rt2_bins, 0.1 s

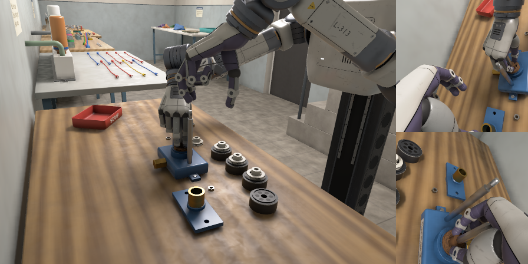R 674 -52 830, 3 5 -100, 57 82 5, 13, tips 15 31 124, 25 59 125, 5 58 125, -10 43 56, -22 42 51. L 709 111 988, 0 0 -100, -53 84 0, 64, tips 15 -7 124, 24 -86 126, 6 -86 125, -10 -40 66, -21 -39 60. Base. Camera 1021 541 1136, -51 -77 -38, -84 55 3

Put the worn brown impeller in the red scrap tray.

0 128 128 129 128 128 128 254 128 128 128 128 128 128 128 128 128 128 128 128 128 128 128 128 128 128 128 128 128 86 128 128 128 128 128 128 128 128 128 128 128 128 128 128 128 128 128 128
